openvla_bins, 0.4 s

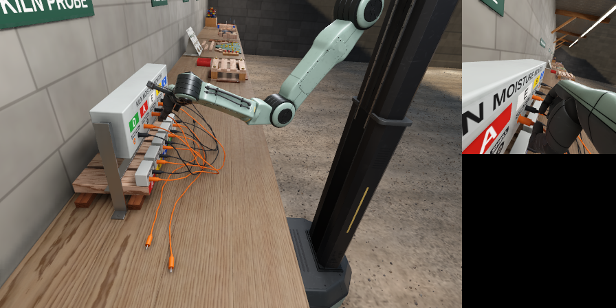R -255 -159 957, -50 57 65, 3 -73 68, 10, tips 22 36 128, 23 77 131, 8 52 89, -13 48 80. Base. Camera 622, 6 -84 -53

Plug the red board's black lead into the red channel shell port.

149 76 141 147 113 92 22 128 128 128 128 128 128 128 128 128 128 128 128 128 128 128
